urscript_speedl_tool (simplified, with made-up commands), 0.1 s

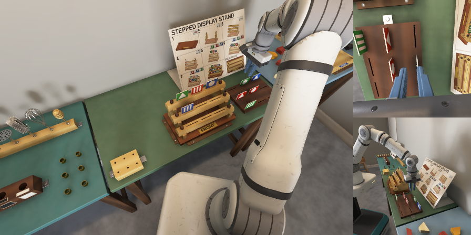R 337 551 621, -1 100 0, -46 0 89, 16. Camera 673, 0 83 55, 100 0 0

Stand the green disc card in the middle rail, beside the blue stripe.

speedl(in_tool([-0.041, 0.026, 0.183, 0.00, 0.00, 0.00]), a=5)
rq_move(217)
